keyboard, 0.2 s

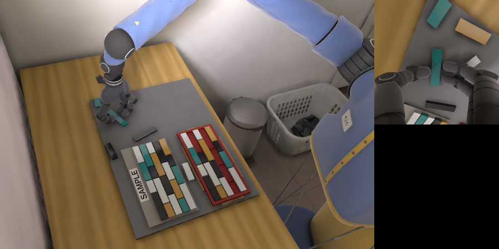R -166 1009 868, 0 100 0, 66 0 75, 24, tips 0 -24 159, 15 22 160, -15 22 160. Base. Camera 1033, 7 76 64, 100 -9 0

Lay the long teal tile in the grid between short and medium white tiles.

> f4 x11 thumb 0 7 0 index 0 -5 0 middle 0 -5 0
